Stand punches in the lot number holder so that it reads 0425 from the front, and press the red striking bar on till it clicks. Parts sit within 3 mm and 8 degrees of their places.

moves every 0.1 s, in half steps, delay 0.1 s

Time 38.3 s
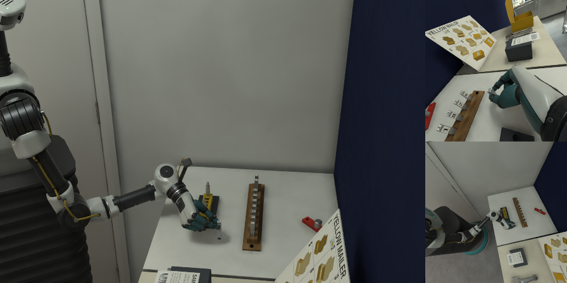C529 R502752580584552486484500401001t516535625i517556626m507545563r490543556l478542551e392743588

R499504502
R499502502i502488496
R498500501
R496500501
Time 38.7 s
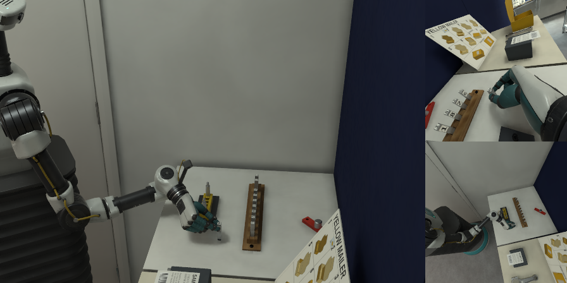C529 R502753580584552486484500401001t517535625i516556626m507545563r490543556l478542551e392743588

R496502501
R498502501
R498502501
R498500501
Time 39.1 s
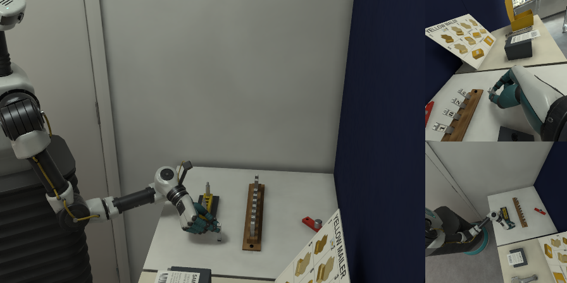C529 R502754580584552486484500401001t517535624i516557626m507545563r490543556l478542551e392743588

R498500501t501511497
R498502501
R498502501
R498496501
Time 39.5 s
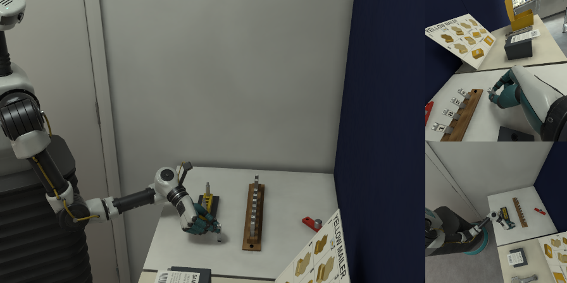C529 R502754580584552486484500401001t517534625i516556626m507545563r490543556l478542551e392743588

Rt500511497
hold
hold
hold
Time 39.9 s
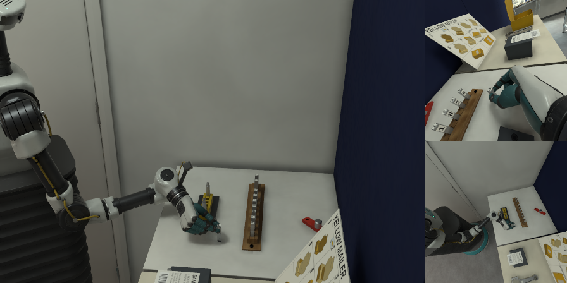C529 R502754580584552486484500401001t517534625i516556626m507545563r490543556l478542551e392743588

hold
Rt500509497i502491497
Rt500503499i501497499
Rt500499500i500501500
Rt500497500i499503500
Rt500495500i499505500
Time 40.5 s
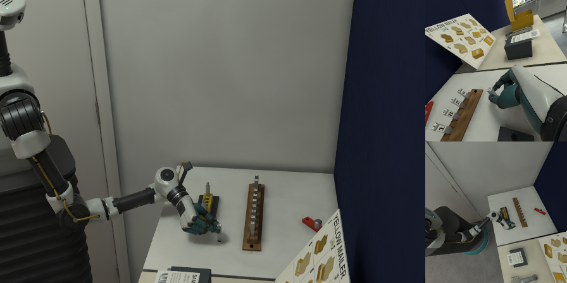C529 R502754580584552486484500401004t517533625i516558626m507545563r490543556l478542551e392743588

Rt499488500i498513499m500498503r500498504l500499504
Rt499493500i499510499m500499503r500499504l500499503
Rt499497499i500506499m500499507r500498507l501498506
Rm500500504l500500503
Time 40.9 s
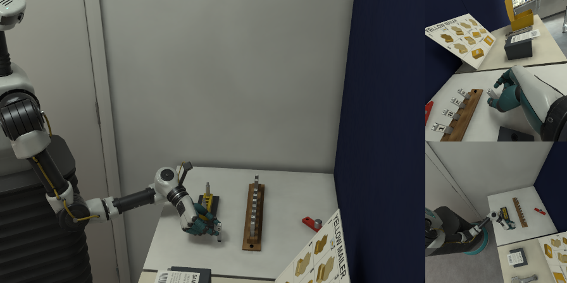C529 R502754580584552486484500401017t516524625i515569625m507544567r490541560l478540555e392743588

Rr500500504l500500503
Ri500499500m500500502r500500502l500500502
Rr500500502
R499494502m500500502
R499490502m500500502r500500501l501500501
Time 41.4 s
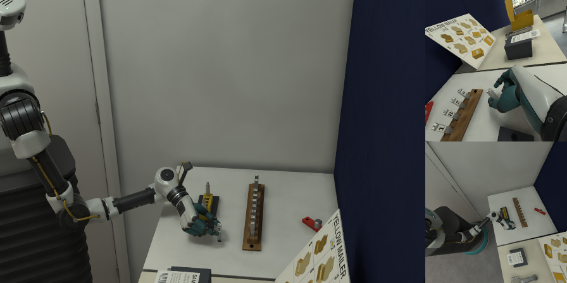C529 R502754580584552486484500401016t515525624i515568625m507543571r490540565l478540558e392743588

R499486502m499500502r500500501
R498478501m499500502
R498470501m500500502l500499501
R498472501501494502500
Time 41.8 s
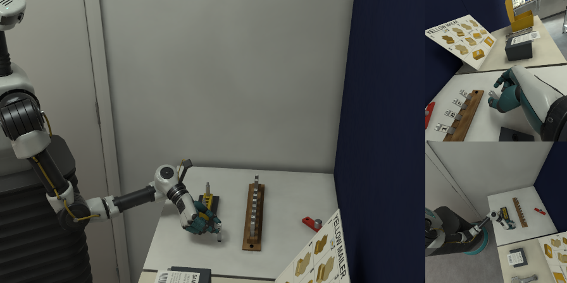C529 R502751580584552486484500401016t515525624i515568625m506543573r490540566l479539559e392743588

R498482499501488504500
R499490496502478506500
R498490494500470508500
R499488496499462511500
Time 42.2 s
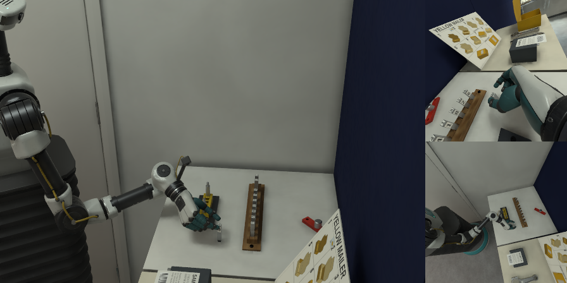C529 R503749580583555496495500400016t515525624i515568625m507543574r490540566l478539560e391743585

R499488496499460511500
R501488496499458511500
R501490496497460511500
R501490496497460511500
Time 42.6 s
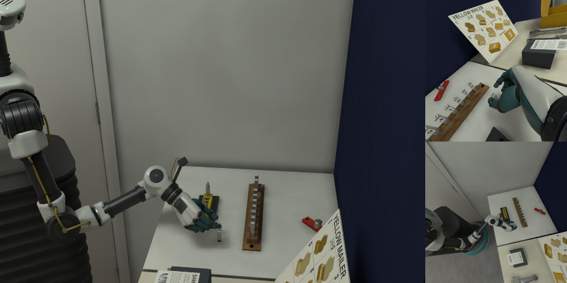C529 R503747579576562520526500403016t515525624i515568625m507543574r490540566l478539560e388743569

R501490498497460509500
R503490497495458510500
R503490497495460510500
R503492497495460510500
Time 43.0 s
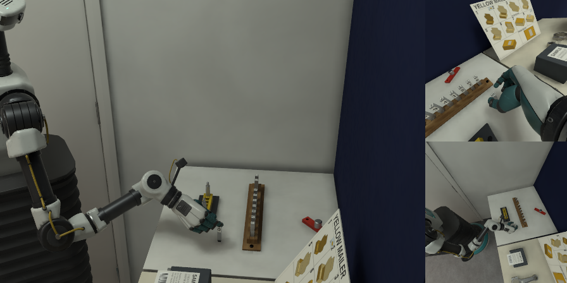C529 R503747579565567536549500413016t515525624i515568625m507543574r490540566l478539560e388739557

R503492497495460510500
R504492499492458509500
R504490499492458509500
R504492499492460507500
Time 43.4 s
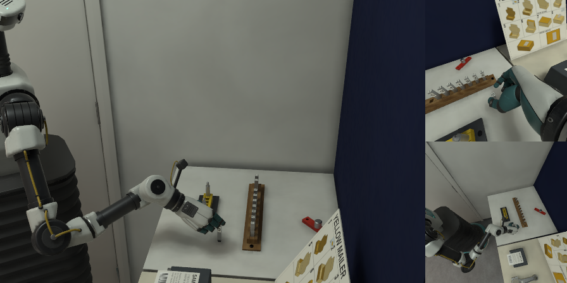C529 R503746579548573549571500430016t515525624i515568625m507543574r490540566l478539560e390730541

R504492499492460507500
R504494501490460507500
R506492500489460505500
R504494501489460505500
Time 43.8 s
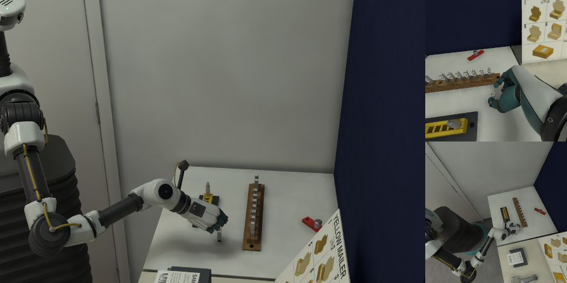C529 R503745579530578555588500452016t515525624i515568625m507543574r490540566l478539560e394717528

R504494501491460505500
R505494503490460503500
R505492503488458502500
R503492503488458502500
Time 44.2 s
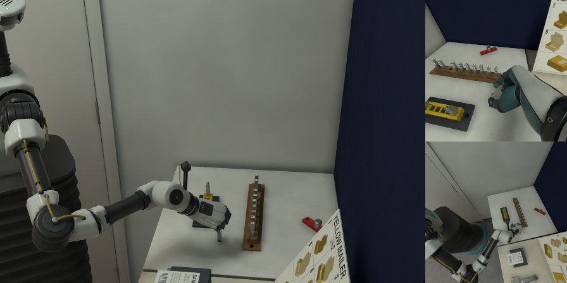C529 R504745579512582555598500478016t515525624i515568625m507543574r490540566l478539560e399708523

R503494503488460502500
R503496503490460501500
R504494505489458499500
R503494503489458497500
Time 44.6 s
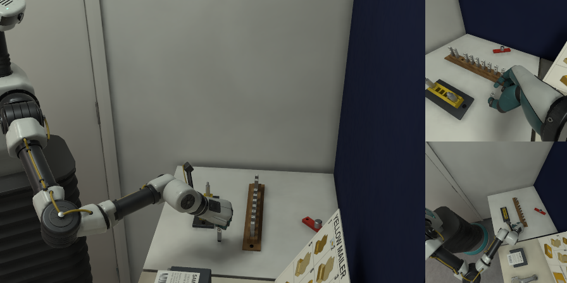C529 R504744579495587549599500510016t515525624i515568625m507543574r490540566l478539560e406705524

R502496506489458497500
R502496506489460497500
R502496506489460497500
R499496504488460495500
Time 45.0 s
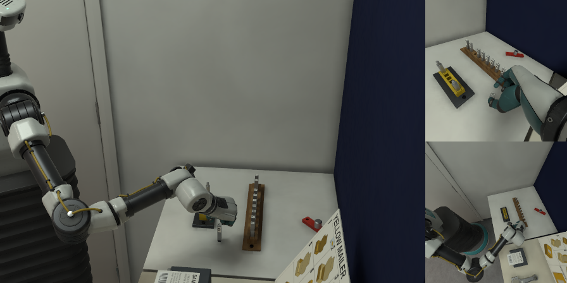C529 R505744579485590541594500534016t515525624i515568625m507543574r490540566l478539560e411707529

R499496504490460495500
R499496504489460493500
R499496504489458493500
R499496504489458493500
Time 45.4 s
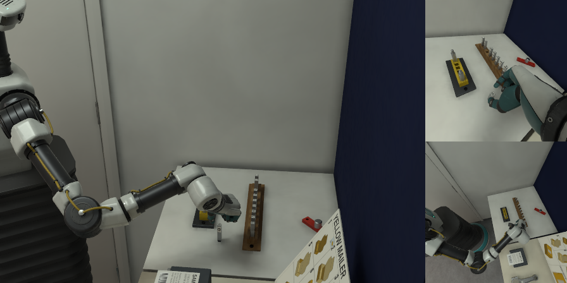C529 R505744579479594527579500562016t515525624i515568625m507543574r490540566l478539560e418709538

R499498504491460492500
R499498504493460492500
R497498505493460492500
R497498505493460490500
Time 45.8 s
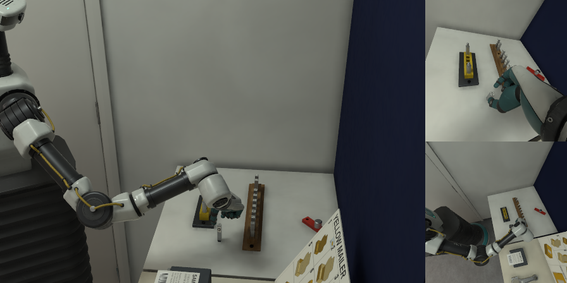C529 R505745580478596516558500581016t515525624i515568625m507543574r490540566l478539560e425710546

R497498503493460490500
R497498503495460489500
R497498503495462491500
R497500503496472493500
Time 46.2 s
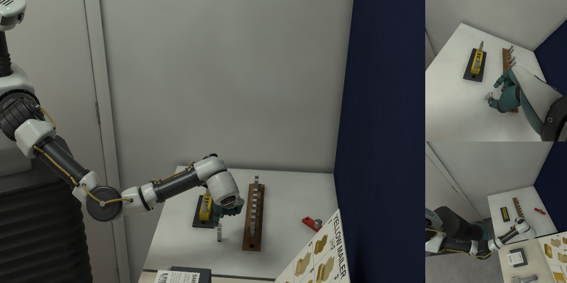C529 R505745580481598508537500593016t515525624i515568625m507543574r490540566l478539560e429709551

R497500503498482494500
R496504501499492498500
R496506499
R496506501
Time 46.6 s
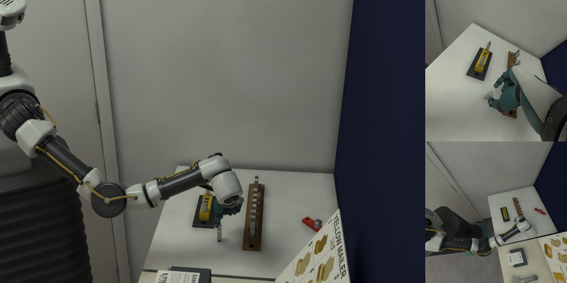C529 R505747580483598505526500597016t515525624i515568625m507543574r490540566l478539560e431708555

hold
hold
hold
R499506502499494498500t500503500i500496500
R499514504499488496500
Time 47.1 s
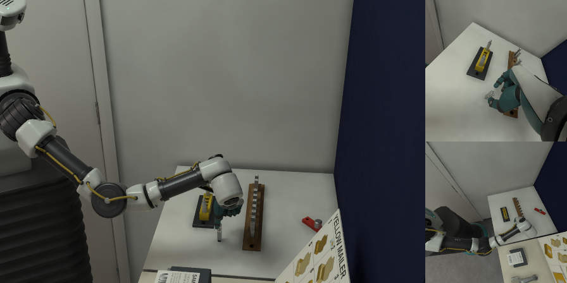C529 R505748580483598505526500597016t515525624i515568625m507543574r490540566l478539560e431709556

R500516506499490498500i500496500
R499510502t499503500i500496500
R498506501i500496500
Rt500503500i500496500
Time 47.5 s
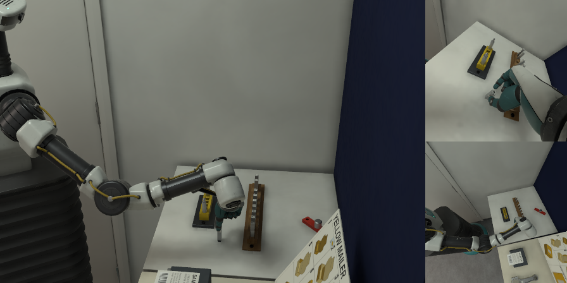C529 R506751581483599504521500598010t515528624i515564625m507543574r490540566l478539560e433709558

Rt500503500i500495500
Ri500495500
Rt500503500i501495500
Rt500503500i501495500
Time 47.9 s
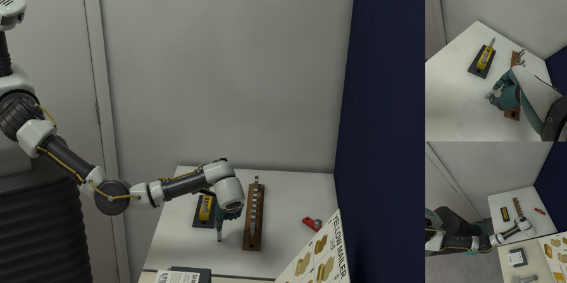C529 R506752580483599503521500598004t515532624i516558626m507543574r490540566l478539560e433709558

Rt500499500i500498499
R496494501t501504499i501495498m500500499r500500499l501501499
R496488501500504500500t501508498i501492497m500500497r500500497l501500497
R496478501500510500500i501493498l501500497
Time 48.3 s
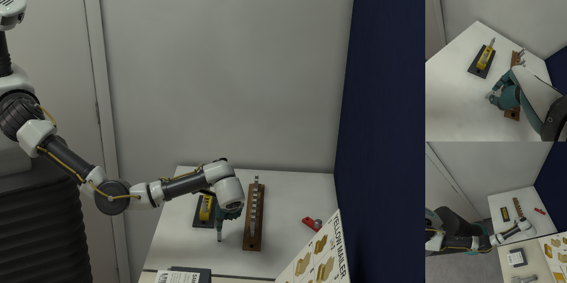C529 R506751581483599503521500598003t515531624i516556625m507543574r490540566l478539560e433709558

R495462506499520498500t501509498i501493498m500500497r500500497l501500497
R495452512499530498500i501492498m500500497r500500497l501501497
R494452521500536500500i501492497m500500497
R494462529500538500500m500500497r500500497l500500498
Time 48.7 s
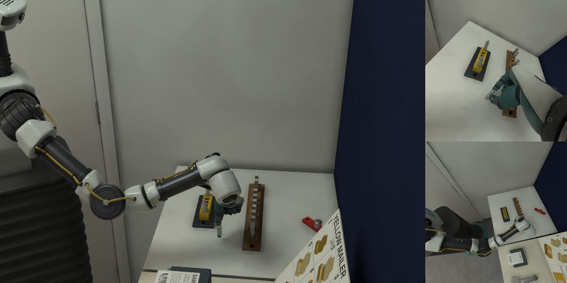C529 R506746581485599505533500594001t515533624i516556626m507543570r490540562l479539556e429710553

R495472537500538500500m500500497l500500498
R494478542500538500500m500500497r500501497l500500498
R494482544502538499500
R494484544502536499500m500500497r500501498l500501498
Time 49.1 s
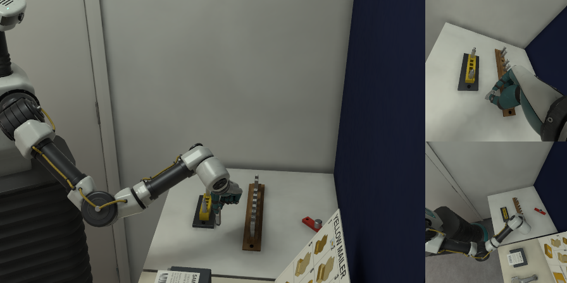C529 R505740588486599509556501583001t515533624i516555625m507544566r490540559l479540553e424713549

R493484544500536500500
R493484546500538500500
R493484546500538500500m500501499r500501499l500501499
R493486544500538500500
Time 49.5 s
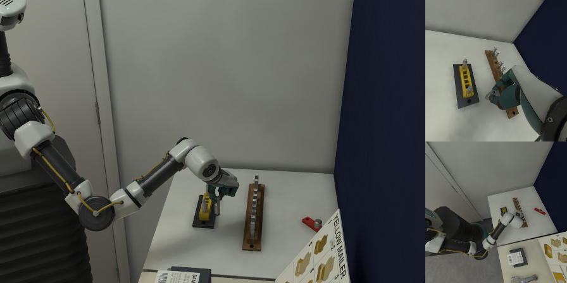C529 R504738597489599512576500565002t515533624i516555625m507544563r490541557l478541551e421719553

R491486545500538500500
R489488545499538498500
R485490546499538498500
R483490547500538500500
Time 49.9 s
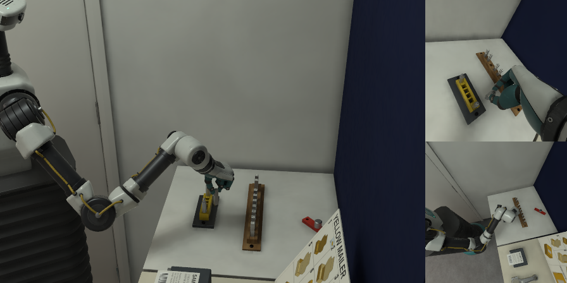C529 R503735607494599516592499540002t515533624i516555625m507545563r490542556l478542551e418728568

R481492548500538500500
R481494548500538500500
R479498548500538500500
R479500546500538500500
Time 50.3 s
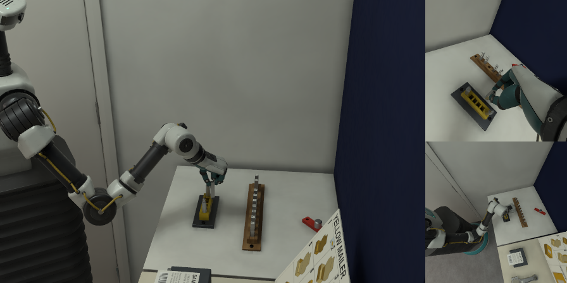C529 R500735616498598518599499514002t515533624i516555625m507545563r490542556l478542551e413733587

R477510541498536501500
R476518532498534501500
R481522520498526499500
R488518510499516498500
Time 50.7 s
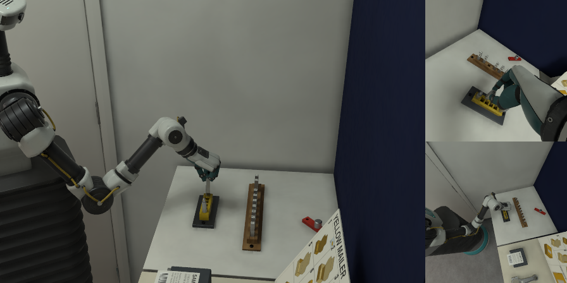C529 R496738624502598517599500490002t515533624i516555625m507545563r490542556l478542551e406736602

R494510502
R496502499
hold
hold
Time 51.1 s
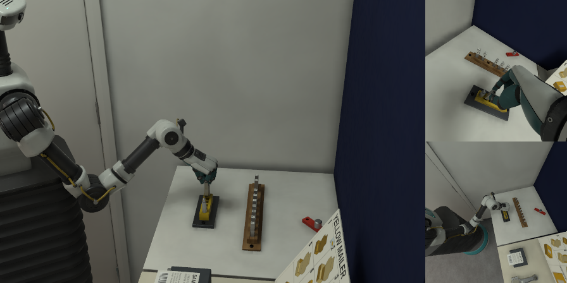C529 R495740624503598517599499485002t515533624i516555625m507545563r490542556l478542551e404736603

hold
R501498502
R502502499499502502500
R504504499
R502506499
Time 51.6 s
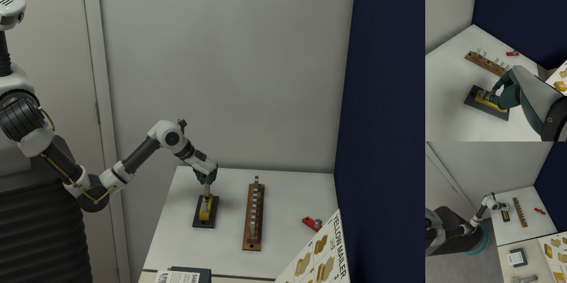C529 R496741624502599516599500485002t515533624i516555625m507545563r490542556l478542551e405736603

R498508501
R496508501
R496508501
R498508501
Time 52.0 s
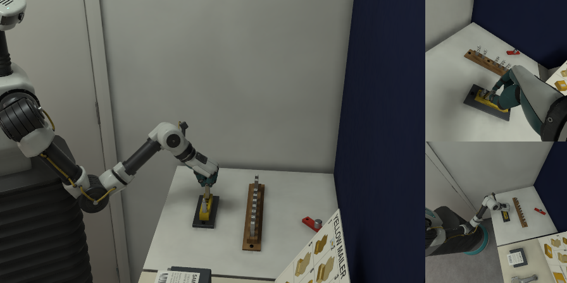C529 R496743624502599516599500485002t515533624i516555625m507545563r490542556l478542551e404737602

R498508501
R498506501
R496508501
R496508501
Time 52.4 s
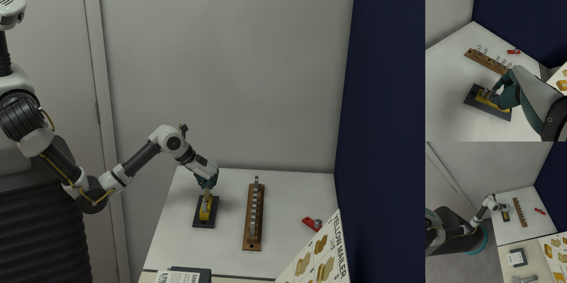C529 R496746624502599516599500485002t515533624i516555625m507545563r490542556l478542551e403737602

R498508501
R498506501
R498508501
R496508501
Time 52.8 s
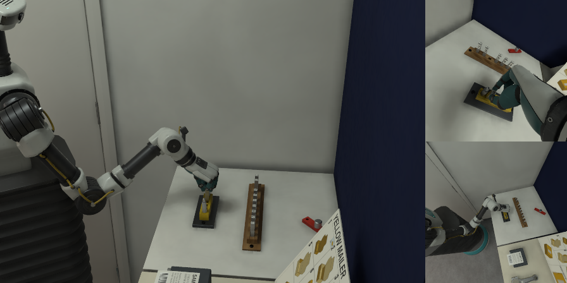C529 R496748624502599516599500485002t515533624i516555625m507545563r490542556l478542551e402738601

R496506501
R498496501
hold
hold
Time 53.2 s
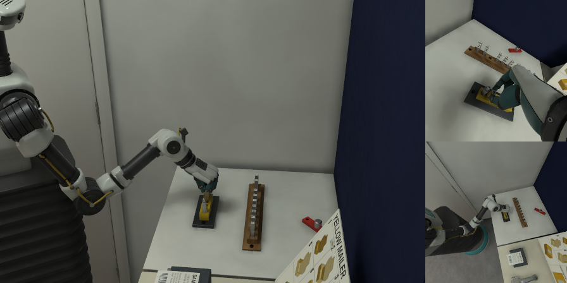C529 R496748624502599516599500485002t515533624i516555625m507545563r490542556l478542551e402738601

hold
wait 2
Rt500508497i501493498r499501499
R496496501t500504499i500497499r500501500
R496494501t500499500i500500499r500499500
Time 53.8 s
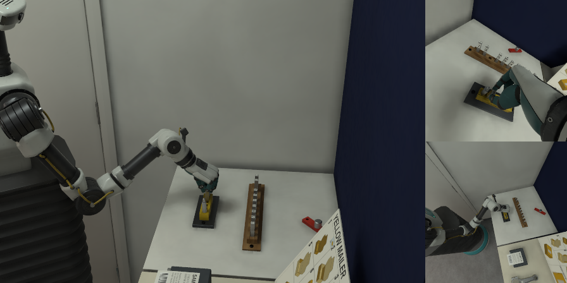C529 R496748624502599516599500485002t515533624i516556626m507545563r490543556l478542551e402738601

R496492501t500497500i500502499r500499500
R499488502t500496500i499504500
R499476502t500491500i499512500m500499503r500499502l500499502
R500462500t500494500m500500504r500499506l500499503
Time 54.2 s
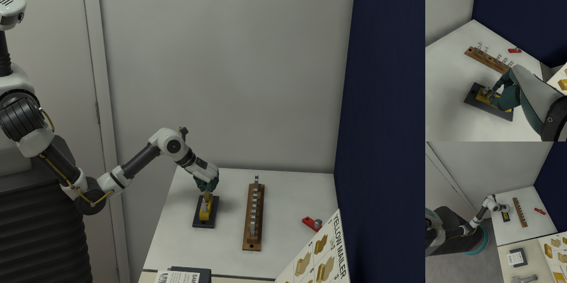C529 R496747624502599516599500485010t515528624i515561625m507544563r490541556l478541551e403737602

R513452494504500499500t500497500m500497506l501498506
R529450487506500498500m499499507l500500504
R557464474512500498500t500501500m499500504r500500502l500500502
R579482465516500497500m500501504r500500502l500500502
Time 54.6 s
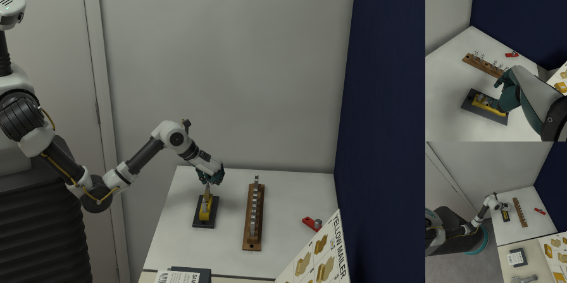C529 R502738622503598521599500485016t515525624i515569625m506543571r490541562l478540556e411734598

R593496457518500497500r500500502
R598498458520500496500r500500502
R598496458520500496500m500501502r500500502l501500501
R591498462519500494500l501500501
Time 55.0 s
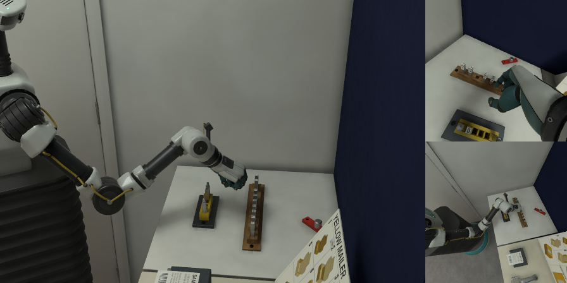C529 R522738614504594533599501485016t515525624i515569625m507543573r490541565l478540558e423726586

R574514469515500495500
R550530478511500496500r500500501l500499501
R524534489
R507528496
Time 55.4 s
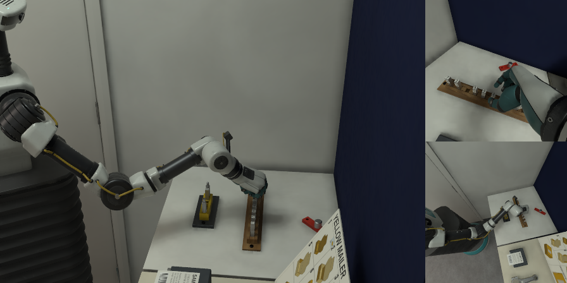C529 R534743609505591541599501485016t515525624i515569625m507544574r490540566l479539559e429720582

R498516501
hold
hold
hold
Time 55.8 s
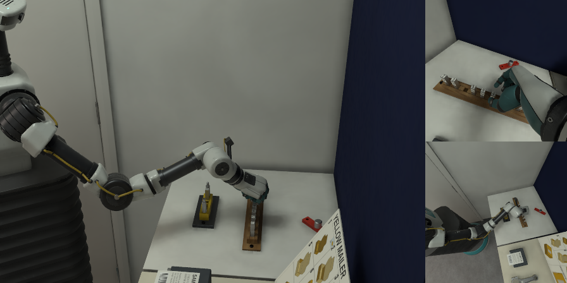C529 R534745609506591540599500485016t515525624i515569625m507544574r490540566l479539559e428721582

R498508501t500504500i500497500
R499518498499502498500
R498520499t500504500i500497500
R498514499t500504500i500497500
Ri500497500
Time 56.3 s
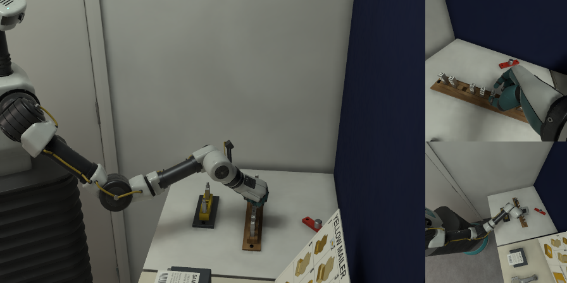C529 R534749608507591540599499484011t515529624i515567625m507544574r490540566l479539559e428722583

Rt500503500i500497500
Rt500503500i500497500
Rt500503500i500497500
Rt500504500i500497500
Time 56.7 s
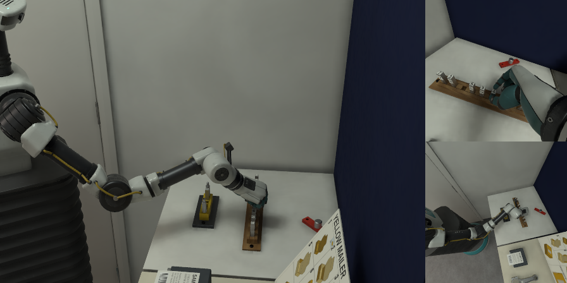C529 R534750608507591540599499484006t515533624i515563625m507544574r490540566l479539559e427722583

Ri500496500
R496484501t500504500
R496468501t500501500i500499500
R496438501t501505498i501496498m500500498r500500499l500500499
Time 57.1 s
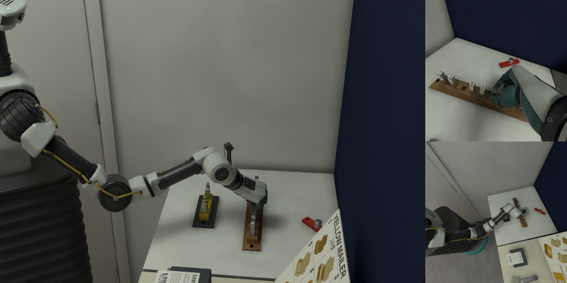C529 R534749608507591540599499484001t515536625i515560626m507544575r490540566l479539559e428722582

R492414502t501508497i501492497m500500497r500500497l501500497
R477404507m500500497
R454412514m500500497r500500497l501501497
R425438523m500500497r500500497l501501497
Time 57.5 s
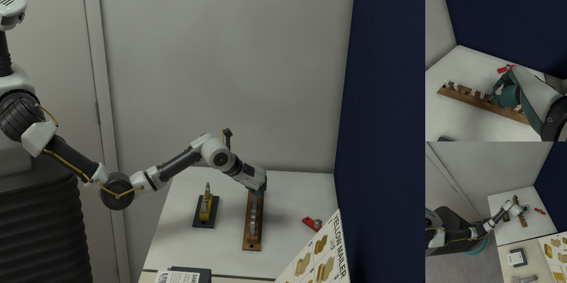C529 R532735609507591540599499484000t515537624i516559625m507544572r490540564l479539557e429720582

R402466530m500500497r500500497
R388488536m500500497r500500497l500500498
R390498536
R399514533m500500497r500501497l500500498
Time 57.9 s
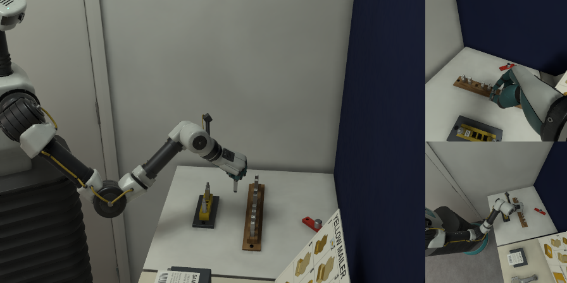C529 R515727614508591540599498484000t515537624i516559625m507544568r490540560l479540554e422727581

R416528526
R436546517m500500497l500501498
R455554510m500500497r499501498
R472548504
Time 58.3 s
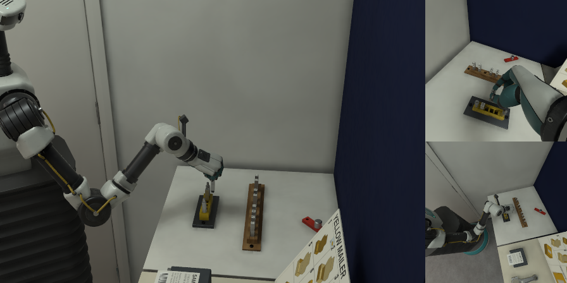C529 R499732619508591540599499484000t515537624i516559625m507544565r490541558l479540552e409736583

R482534503
R490518503m500501499r500501499l500501500
hold
hold
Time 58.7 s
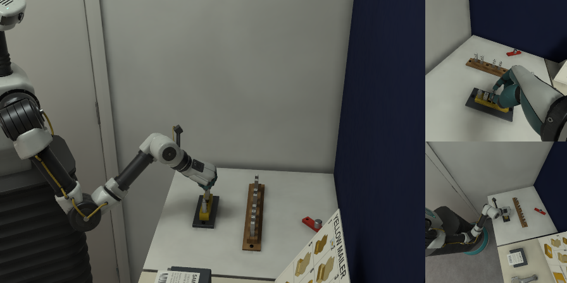C529 R495740619507591540599499484000t515537624i516559625m507545563r490542556l478541551e402739582

hold
R498498501498500501500
R500502500499498502500
R500506500
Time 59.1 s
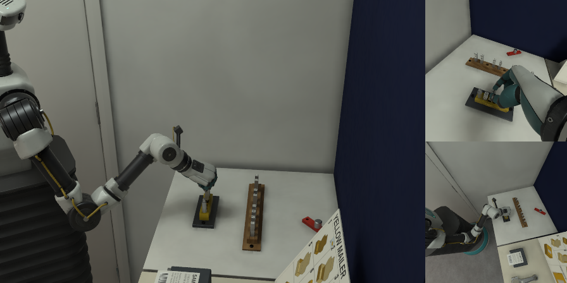C529 R495741619506592540599500485001t515537624i516559625m507545562r490543556l478542551e402739582

R498508499
R496508501
R496508501
R499508502
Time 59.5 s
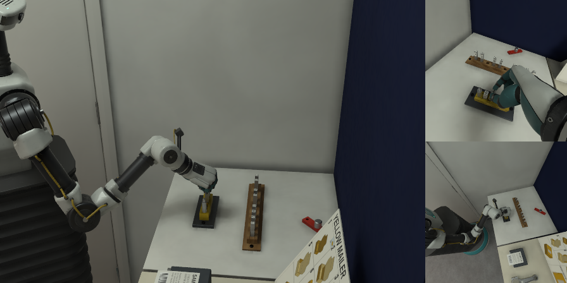C529 R495743619506592540599500485001t515537624i516559625m507545562r490543556l478542551e402739581

R498508501
R498508501
R498508501
R498508501
